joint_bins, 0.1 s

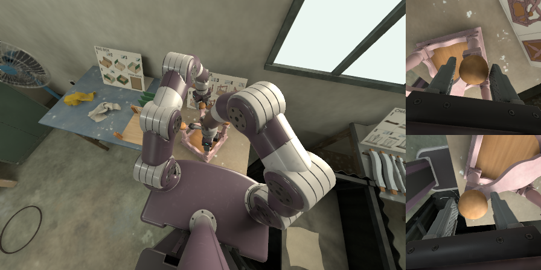R joints -48 18 38 99 0 25 135, 291 66 1002, -1 -1 -100, 100 5 -1, 58. L joints -3 46 16 76 0 42 -135, 538 169 1001, 0 0 -100, 68 -73 0, 58. Torso joints 826. Base. Camera 4 18 1681, 44 12 -89, 26 -97 0

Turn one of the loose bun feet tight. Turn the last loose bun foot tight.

127 128 128 128 126 127 89 156 128 128 128 128 129 128 168 156 128 128 128 128
